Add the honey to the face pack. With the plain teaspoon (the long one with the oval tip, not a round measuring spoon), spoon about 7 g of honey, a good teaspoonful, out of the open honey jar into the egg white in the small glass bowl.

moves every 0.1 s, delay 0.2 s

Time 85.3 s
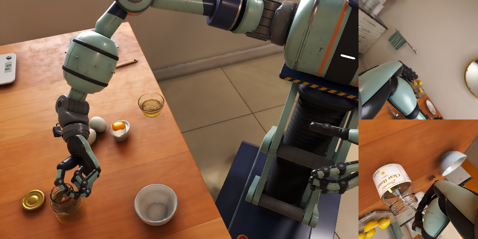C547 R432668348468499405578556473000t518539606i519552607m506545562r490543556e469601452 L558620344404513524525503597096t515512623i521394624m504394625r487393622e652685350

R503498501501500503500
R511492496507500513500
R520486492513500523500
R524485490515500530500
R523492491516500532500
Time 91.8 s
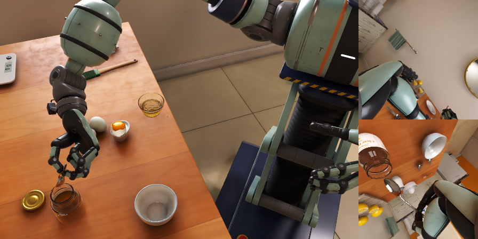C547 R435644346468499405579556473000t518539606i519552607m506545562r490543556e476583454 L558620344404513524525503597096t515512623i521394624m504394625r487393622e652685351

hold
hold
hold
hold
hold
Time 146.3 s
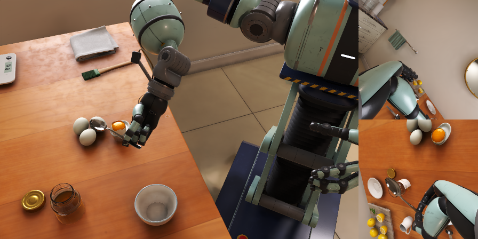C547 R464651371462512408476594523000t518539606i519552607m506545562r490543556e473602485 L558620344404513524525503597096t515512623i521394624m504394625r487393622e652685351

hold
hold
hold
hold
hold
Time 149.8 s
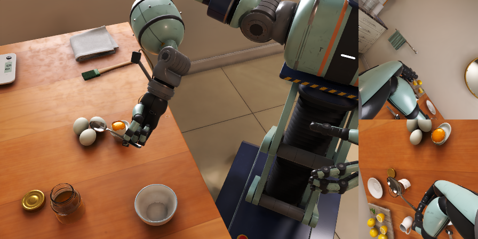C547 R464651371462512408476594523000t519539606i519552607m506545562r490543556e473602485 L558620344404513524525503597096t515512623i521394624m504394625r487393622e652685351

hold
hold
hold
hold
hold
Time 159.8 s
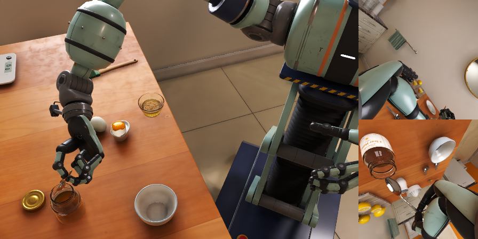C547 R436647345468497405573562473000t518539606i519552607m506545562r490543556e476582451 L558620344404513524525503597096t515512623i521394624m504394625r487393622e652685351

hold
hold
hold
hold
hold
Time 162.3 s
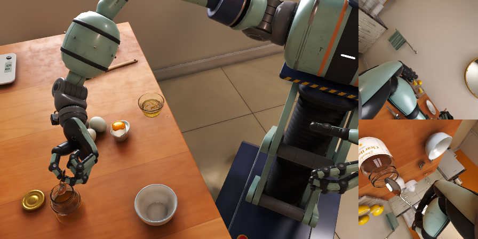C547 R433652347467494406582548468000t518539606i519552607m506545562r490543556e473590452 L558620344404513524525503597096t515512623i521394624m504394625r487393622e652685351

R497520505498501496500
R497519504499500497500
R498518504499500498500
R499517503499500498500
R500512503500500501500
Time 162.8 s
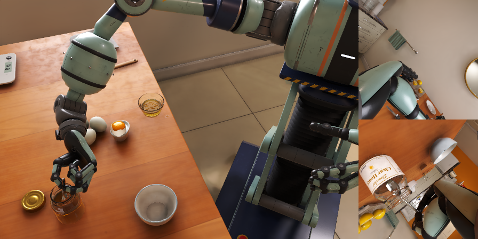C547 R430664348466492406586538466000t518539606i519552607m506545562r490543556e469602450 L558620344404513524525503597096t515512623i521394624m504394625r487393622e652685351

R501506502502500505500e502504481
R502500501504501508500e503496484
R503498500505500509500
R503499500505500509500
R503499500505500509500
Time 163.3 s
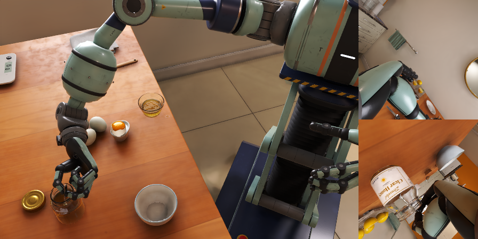C547 R430670349466492406584542466000t518539606i519552607m506545562r490543556e469604447 L558620344404513524525503597096t515512623i521394624m504394625r487393622e652685351

R503499501505500508500
R503499501504500506500
R502499501503500505500
R503498500503500506500
R510494496508500515500
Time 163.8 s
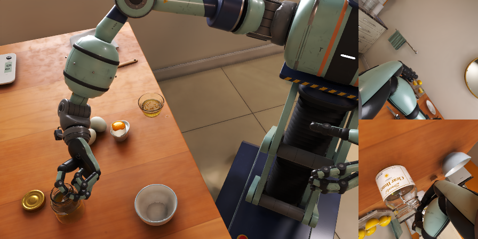C547 R431670348467495406577557471000t518539606i519552607m506545562r490543556e470600447 L558620344404513524525503597096t515512623i521394624m504394625r487393622e652685351

R517490493513500524500
R518490493513500526500e510476487
R515494495511500522500e508484486
R510498498508500515500
R506499499505500509500
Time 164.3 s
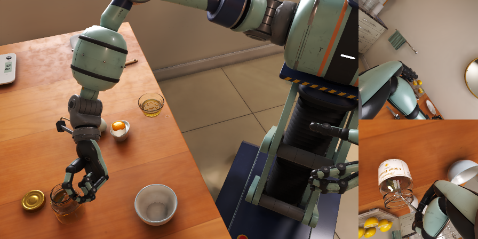C547 R436668345468500405555581481000t518539606i519552607m506545562r490543556e473590448 L558620344404513524525503597096t515512623i521394624m504394625r487393622e652685351

R503498500503500504500
R502498501
hold
hold
hold
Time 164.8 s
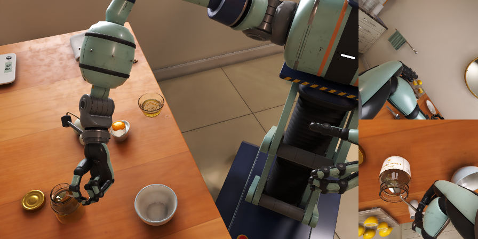C547 R439668344468503405542590489000t518539606i519552607m506545562r490543556e474587448 L558620344404513524525503597096t515512623i521394624m504394625r487393622e652685351

hold
hold
hold
hold
hold
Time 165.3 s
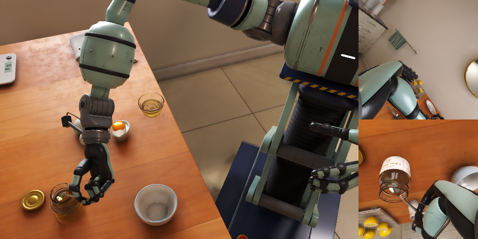C547 R439668344468503405542590489000t518539606i519552607m506545562r490543556e474587448 L558620344404513524525503597096t515512623i521394624m504394625r487393622e652685351

hold
hold
hold
hold
hold
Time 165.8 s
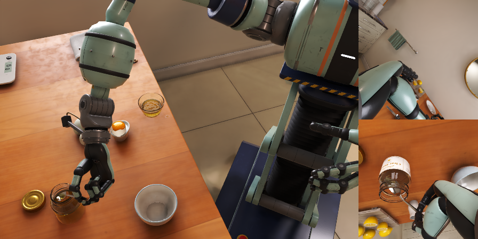C547 R439668344468503405542590489000t518539606i519552607m506545562r490543556e474587448 L558620344404513524525503597096t515512623i521394624m504394625r487393622e652685351

R501498502500501502500
R502498501501501503500
R504499501502501505500
R506499500503500508500
R507499499505500510500
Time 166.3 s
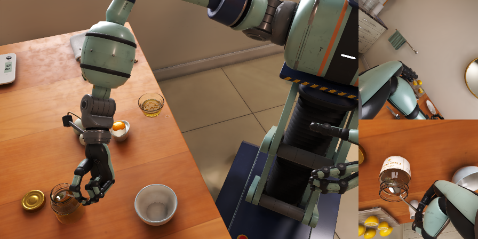C547 R439668344468503405540591489000t518539606i519552607m506545562r490543556e474587449 L558620344404513524525503597096t515512623i521394624m504394625r487393622e652685351

R507499499506500512500
R507500500506501513500
R504501501506501513500
R502502501507500513500
R503502500507500513500
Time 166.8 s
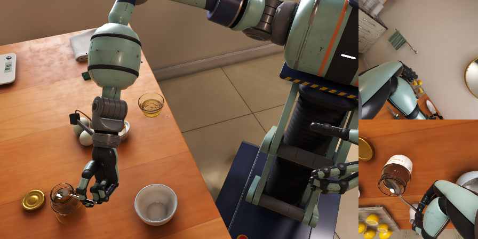C547 R443668342467505406522597498000t518539606i519552607m506545562r490543556e470596457 L558620344404513524525503597096t515512623i521394624m504394625r487393622e652685351

R503503501507501513500e499506482
R502504502507501513500
R501503502506500513500
R500503502506500512500
R500503502506500510500
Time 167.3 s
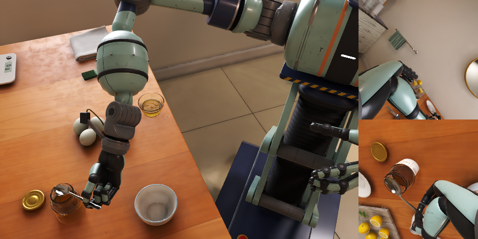C547 R443670342464509407499599510000t518539606i519552607m506545562r490543556e469602456 L558620344404513524525503597096t515512623i521394624m504394625r487393622e652685351

R500503502505500509500e503494475
R499501502503500506500
R499500502502501504500
hold
R501499502
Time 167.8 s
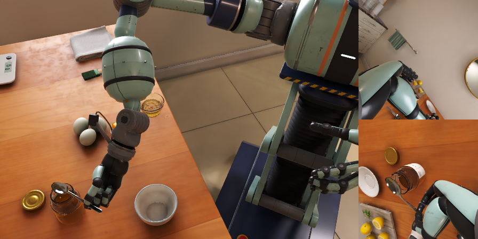C547 R443672342463511408481596519000t518539606i519552607m506545562r490543556e469600452 L558620344404513524525503597096t515512623i521394624m504394625r487393622e652685351

hold
hold
hold
hold
hold
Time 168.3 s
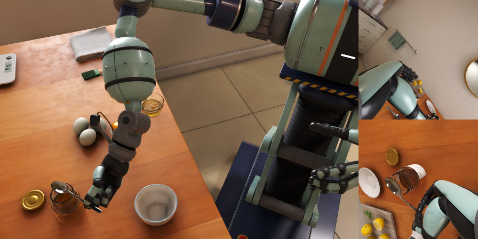C547 R443672342462511408480596520000t518539606i519552607m506545562r490543556e470600451 L558620344404513524525503597096t515512623i521394624m504394625r487393622e652685351

R500499503
hold
hold
hold
hold
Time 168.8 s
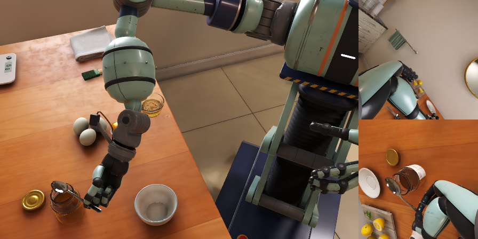C547 R443672342462511408480596520000t518539606i519552607m506545562r490543556e469600451 L558620344404513524525503597096t515512623i521394624m504394625r487393622e652685351

hold
hold
hold
hold
R501496501499499497500
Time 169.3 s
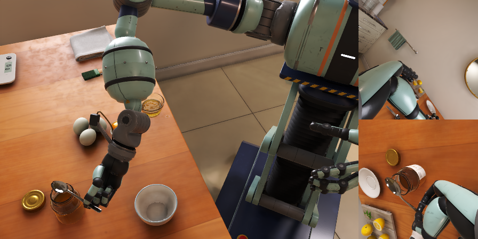C547 R443672342462511408480596520000t518539606i519552607m506545562r490543556e469600451 L558620344404513524525503597096t515512623i521394624m504394625r487393622e652685351

R501492501497499494500
R501485501494500488500
R502481501491500482500
R502479501490499480500
R502481501490499480500e514464480
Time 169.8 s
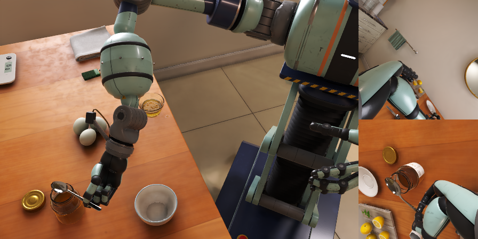C547 R443669342464511407489598515000t518539606i519552607m506545562r490543556e470598454 L558620344404513524525503597096t515512623i521394624m504394625r487393622e652685351

R501480501489499479500e524448461
R497478503488500478500e528450454
R494477505488501477500e520469464
R493480507488500474500e506494480
R490483508486499471500e495511491
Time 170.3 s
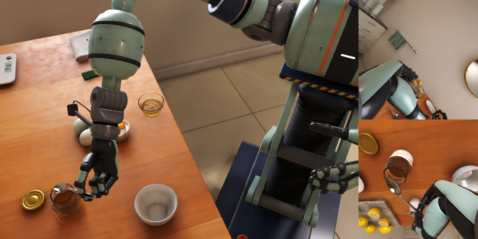C547 R443658342468505405527596495000t518539606i519552607m506545562r490543556e477580450 L558620344404513524525503597096t515512623i521394624m504394625r487393622e652685351

R486486510485499470500e490521494
R484489511484500470500e486528494
R485497510486500473500
R487507509489500480500
R490517508492500486500
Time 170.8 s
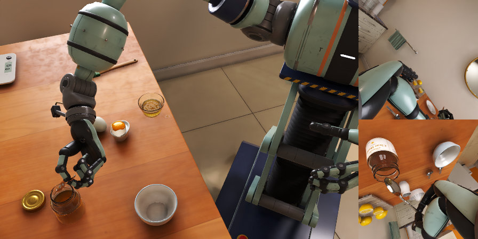C547 R436650345468497405571566474000t518539606i519552607m506545562r490543556e476582450 L558620344404513524525503597096t515512623i521394624m504394625r487393622e652685351

R493522507494500490500
R495522505495500493500
R496521505497501495500
R497520504498501497500
R498519504498500498500
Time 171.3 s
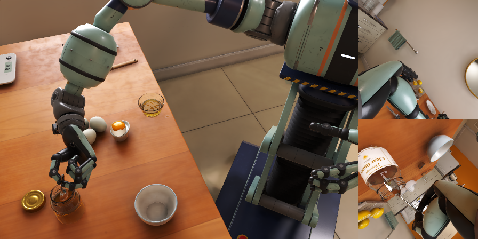C547 R431659348467493406585540467000t518539606i519552607m506545562r490543556e470598450 L558620344404514524525503597096t515512623i521394624m504394625r487393622e652685351

R499517503
R500514503501500501500
R501508502502501504500
R502502501503501507500e502500483
R502499501505500509500
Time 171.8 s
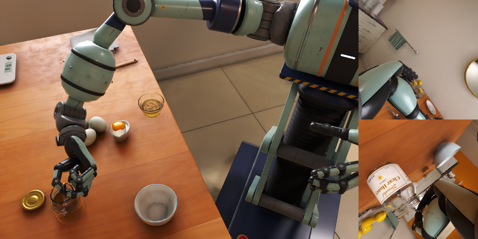C547 R430669349467492406587537466000t518539606i519552607m506545562r490543556e469606447 L558620344404514524525503597096t515512623i521394624m504394625r487393622e652685351

R503498500506500510500
R503499500505500509500
R503499501504500508500
R503499501504500507500
R502499501503500505500
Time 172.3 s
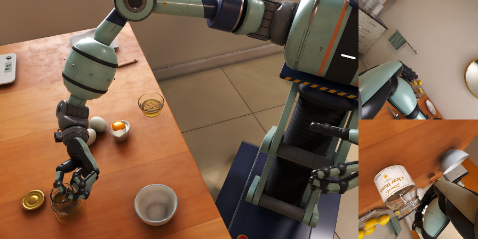C547 R431670348468494406580552469000t518539606i519552607m506545562r490543556e470602446 L558620344404513524525503597096t515512623i521394624m504394625r487393622e652685351

R506497499505500509500
R512493496510500519500
R518490492514500527500
R521491491515500530500e511475486
R519495493514500527500t499506497e508484488
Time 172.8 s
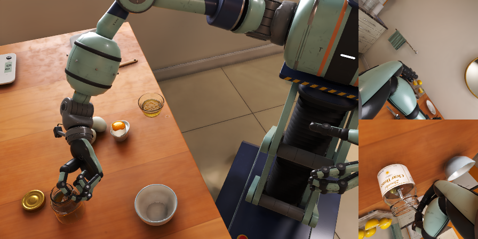C547 R433670347469497405568569476000t518539606i519552607m506545562r490543556e471595447 L557620344404514524525503597096t515512623i521394624m504394625r487393622e652685351

R515498495512500522500e503496492
R511499497509501518500e497509498
R509501498508501516500
R507502500509500515500e490527503
R504504502509500515500e493523496
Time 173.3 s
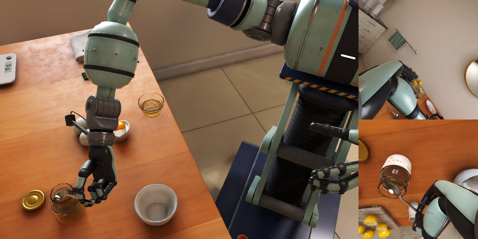C547 R442668342468504405530595494000t517539606i519552607m506545562r490543556e473589451 L558620344404513524525503597096t515512623i521394624m504394625r487393622e652685351

R503504501508500516500e496515488
R503505501507500516500
R501504501507500516500
R500505502508501515500
R500504502507501514500e503495471
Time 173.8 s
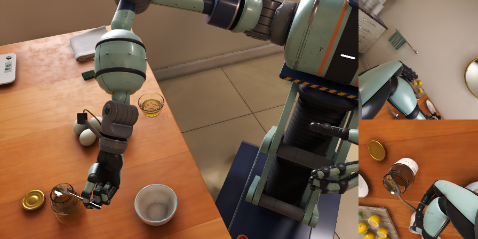C547 R444670342466509406502600509000t517539606i519552607m506545562r490543556e469601457 L558620344404513524525503597096t515512623i521394624m504394625r487393622e652685351

R500504502506500512500e504492472
R499503503505500509500
R499502503503500506500
R499501503502500503500
R500499502
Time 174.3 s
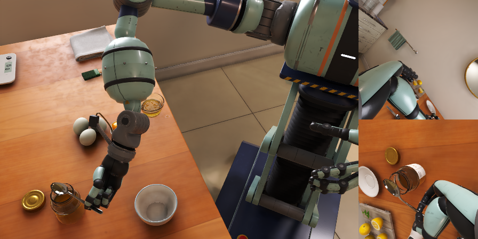C547 R443673342464512408479595521000t517539606i519552607m506545562r490543556e470599450 L558620344404513524525503597096t515512623i521394624m504394625r487393622e652685351

hold
hold
hold
hold
hold
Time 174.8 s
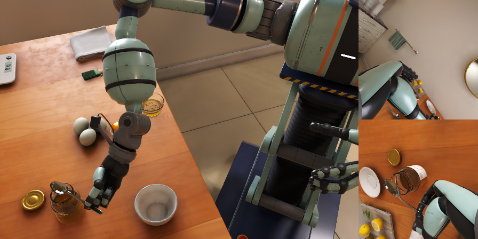C547 R443673342463513408476595522000t517539606i519552607m506545562r490543556e470599449 L558620344404513524525503597096t515512623i521394624m504394625r487393622e652685351

hold
Rt501506497
hold
hold
hold
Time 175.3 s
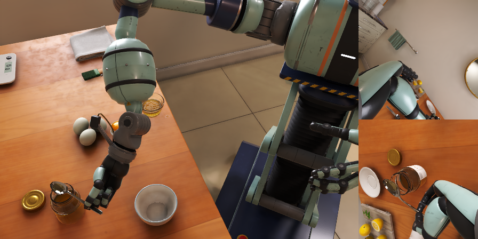C547 R443673342463513408476595522000t517539606i519552607m506545562r490543556e470599449 L558620344404513524525503597096t515512623i521394624m504394625r487393622e652685351

hold
hold
hold
hold
hold
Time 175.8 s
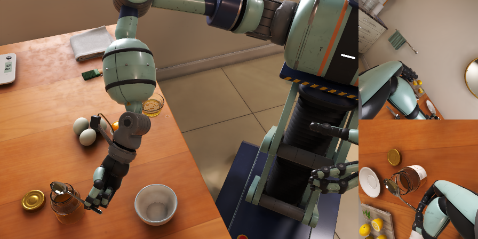C547 R443673342463513408476595522000t518539606i519552607m506545562r490543556e470599449 L558620344404513524525503597096t515512623i521394624m504394625r487393622e652685351

hold
hold
hold
hold
hold
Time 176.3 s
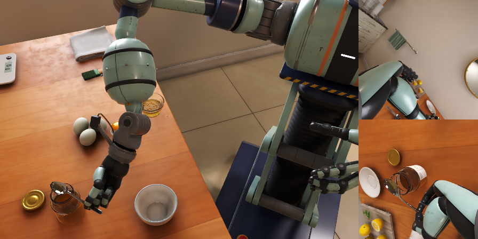C547 R443673342463513408476595522000t518539606i519552607m506545562r490543556e470599449 L558620344404513524525503597096t515512623i521394624m504394625r487393622e652685351

R500497502
R500494502
R501490503
R502488505500499500500
R503489514500496500500
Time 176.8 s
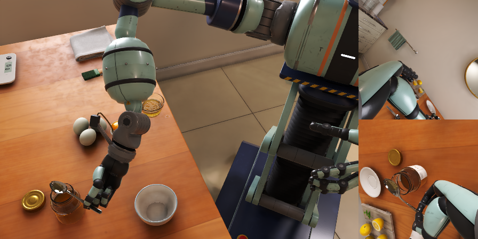C547 R443672342463512408476595522000t518539606i519552607m506545562r490543556e470598450 L558620344404513524525503597096t515512623i521394624m504394625r487393622e652685351

R505492523500492500500
R506494531500489500500
R507495535500488500500
R507495537500487499500
R508495536500487499500
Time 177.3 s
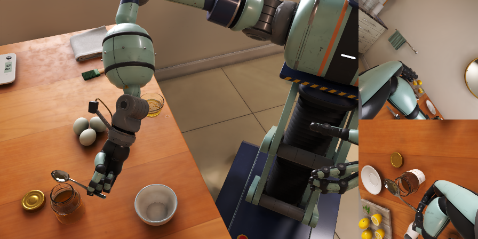C547 R445668350473513405475595520000t518539606i519552607m506545562r490543556e470597462 L558620344404513525525503597096t515512623i521394624m504394625r487393622e652685351

R509495536500487499500
R509496536500487499500
R508496536500487500500
R508496536500487500500
R509496536500487499500
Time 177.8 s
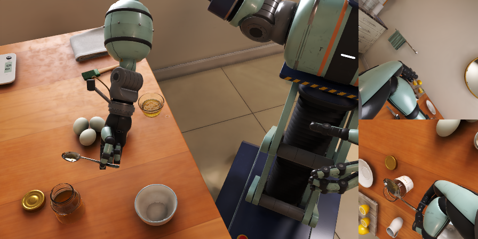C547 R450667368497513401473595514000t518539606i519552607m506545562r490543556e475590479 L558620344404513525525503597096t515512623i521394624m504394625r487393622e652685351

R509496536500487499500e511475489
R509497535501486500500e509478487
R509497534501486500500e506484489
R509498535500487499500t502507497i501494497e504489491
R510498535500487499500
